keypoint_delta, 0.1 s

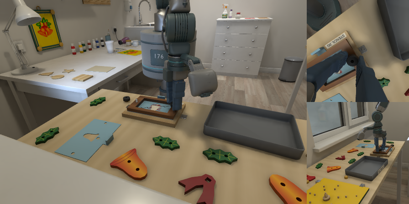R 70 293 523, -1 100 0, 33 0 -94, 29. Base. Camera 340, -2 47 89, 100 3 0

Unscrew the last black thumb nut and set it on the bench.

R505499503486501485520501518
